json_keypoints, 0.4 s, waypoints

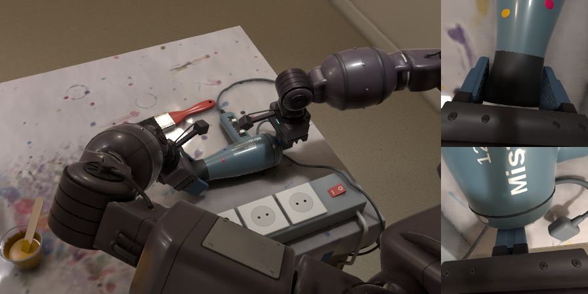R 693 27 48, 1 0 -100, 100 0 1, 0. L 697 255 31, 0 -56 -83, -100 0 0, 63. Camera 46 494 936, 59 -28 -76, -40 -92 3
{"right": {"points": [691.9, 27.3, 168.3, 682.6, 26.8, 48.2, 702.6, 26.9, 48.3]}, "left": {"points": [697.0, 322.3, 130.1, 655.7, 254.8, 30.7, 739.1, 255.1, 30.8]}}

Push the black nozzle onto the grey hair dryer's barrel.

{"right": {"points": [690.3, 28.8, 168.6, 681.5, 27.3, 48.5, 701.9, 27.3, 48.7]}, "left": {"points": [695.5, 327.8, 129.9, 658.6, 260.3, 30.7, 732.0, 260.0, 30.8]}}
